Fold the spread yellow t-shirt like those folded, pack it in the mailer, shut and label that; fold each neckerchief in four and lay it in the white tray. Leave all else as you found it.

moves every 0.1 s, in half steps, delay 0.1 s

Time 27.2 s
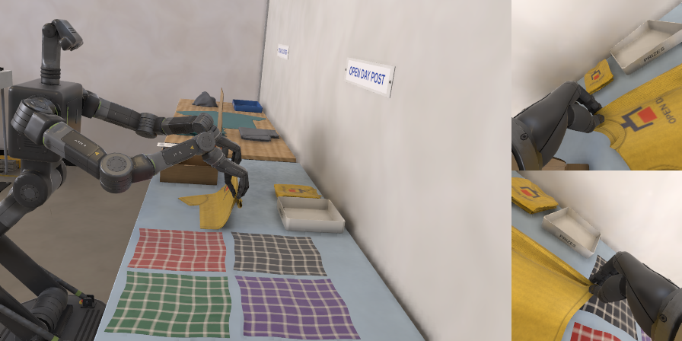C516 R493640637517599502598483510000t515536625i521551626m503551625r488547622l472549609e400614585 L485640720517598503403517483000t515463624i522450625m505450626r488453622l473451609e386612756

hold
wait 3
R496496500
R494496500
hold
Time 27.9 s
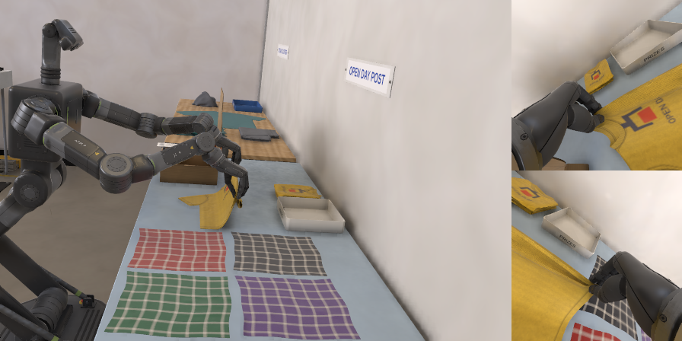C516 R493640637517598502598483510000t515536625i521551626m503551625r488547622l472549609e400614585 L485640720517599503403517483000t515463624i522450625m505450626r488453622l473451609e386611756

hold
hold
R498486500500500498500 L498484500500502496500
R498470498500500494500 L498470498501502492500
R498452496501500488500e501484486 L500452498503502490500
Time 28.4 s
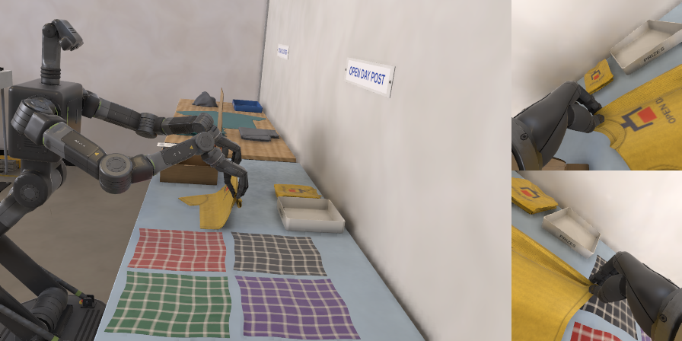C516 R492639637518598502598482510000t515536625i521551626m503551625r488547622l472549609e400614585 L485639720518598503403518484000t515463624i522450625m505450626r488453622l473451609e386611756

R500444496501500486500 L500444496503504488500
R502440494501500486500 L502438496501504486500
R506442494501500486500 L504442496501504484500
R508442497501500486500 L508442497501504484500e504480506
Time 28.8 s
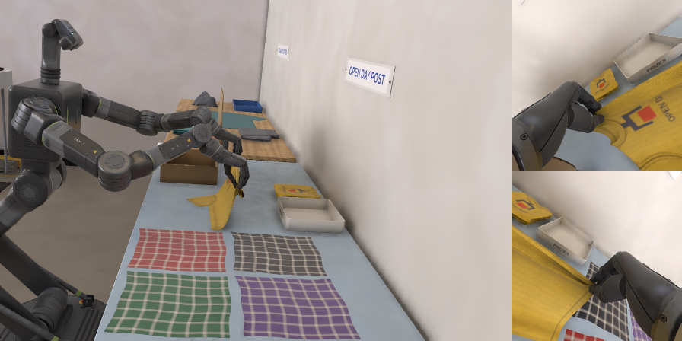C516 R493629636526597503596474510000t515536625i521551626m503551626r488547622l472549609e400611582 L485629720525597504404526486000t515463624i522450625m505450626r488453622l473451609e386609758

R508444497501500486500 L508444497501504486500
R508444497501500486500 L508446499501504486500
R510446499501500484500 L510446501501504486500
R512446501501500484500 L512446501503504486500
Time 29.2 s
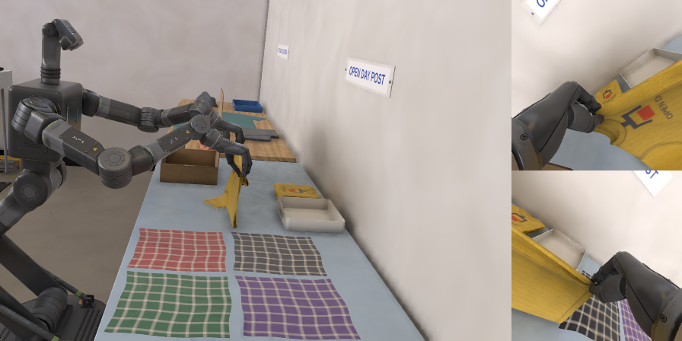C516 R496618636535594504593465509000t515536625i521551626m503551626r488547622l472549609e401608581 L488618719535594504407535489000t515463624i522450625m505450626r488453622l473451609e387605759

R514446501501500486500 L514448501503502486500
R518448501501500486500 L518450501501502486500
R522450502501500486500 L522450502501500486500
R526454502501500486500 L526452504501500486500
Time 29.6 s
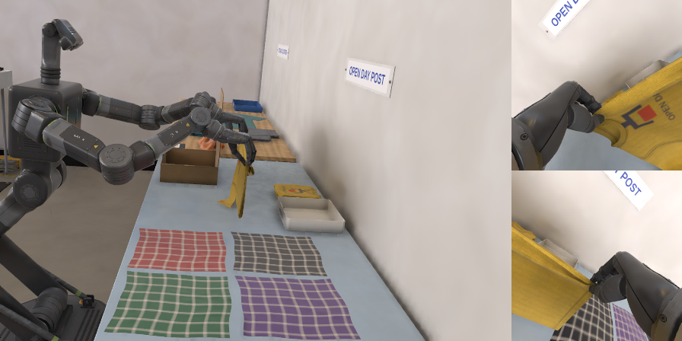C516 R499608636544590504589456509000t515536625i521551626m503551626r488547622l472549609e402606582 L491608719544590504411544491000t515463624i522450625m505450626r488453622l473451609e388603759

R530452502501500486500 L530452502501500484500
R532454502501500486500 L534452505501500484500
R534454505501500486500 L534456503501500486500
R528464502501500488500 L528464502501500490500
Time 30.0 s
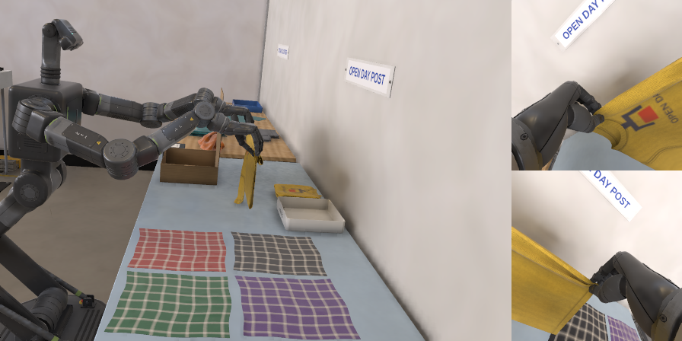C516 R506599637552585505585448508000t515537624i521551626m503550626r488547622l472549609e404602585 L498599720552585505415553492000t515463624i522450625m505450626r488453622l473451609e390599756

R520474501501500490500 L520474501501500492500
R510486501
L500492500
hold
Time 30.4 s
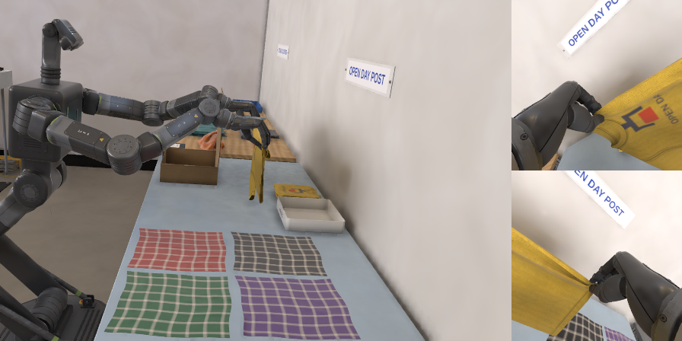C516 R511594637557582506582443508000t515537624i521551626m503550625r488547622l472549609e405600588 L503594720557582506418557492000t515463624i522450625m505450626r488453622l473451609e392597753

hold
hold
hold
hold
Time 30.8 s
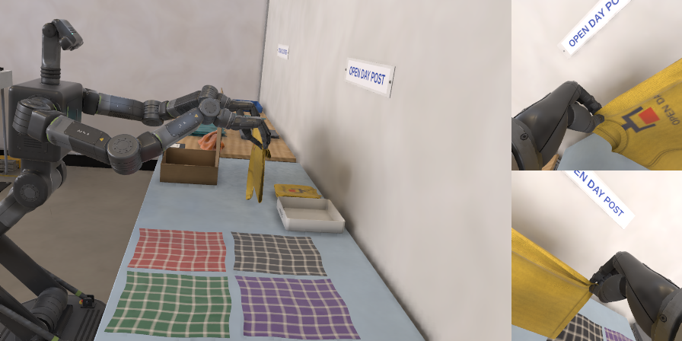C516 R511593637557582506581442508000t515537624i521551626m503550625r488547622l472549609e405600588 L503594721557582506418557492000t515463624i522450625m505450626r488453622l473451609e392597753

hold
hold
hold
hold
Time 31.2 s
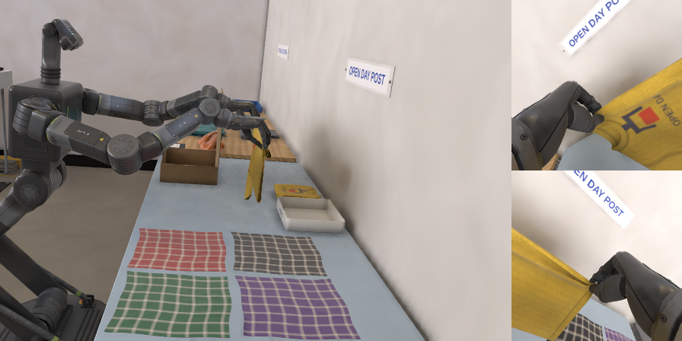C516 R511594637557582506581443508000t515537624i521551626m503550625r488547622l472549609e405600588 L503594721557582506418557492000t515463624i522450625m505450626r488453622l473451609e392597753

hold
hold
hold
hold
